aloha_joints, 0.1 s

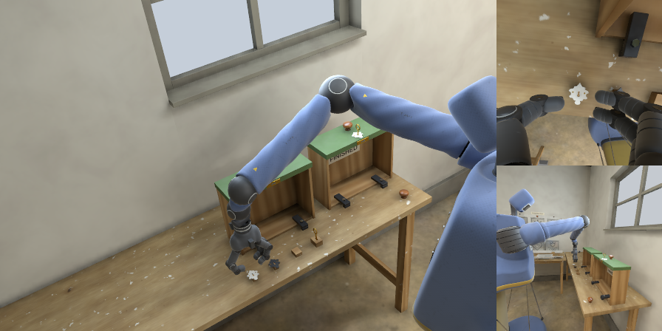R joints 109 -12 -116 83 -62 22 -74, 701 299 63, 0 0 -100, -19 -98 0, 46, tips 0 -35 159, 15 34 160, -15 34 160. Torso joints 544. Base. Camera -236 947 1268, 65 -50 -57, -68 -72 -15
[1.899, -0.202, -2.030, 1.448, -1.083, 0.379, -1.284, 0.30, 0.000, -0.035, 0.159, 0.015, 0.034, 0.160, -0.015, 0.034, 0.160, 0.544, 0.000, 0.000, 0.000]

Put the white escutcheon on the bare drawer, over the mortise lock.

[1.888, -0.205, -2.034, 1.448, -1.079, 0.369, -1.281, 0.31, 0.000, -0.035, 0.159, 0.015, 0.034, 0.161, -0.015, 0.034, 0.161, 0.543, 0.000, 0.000, 0.000]
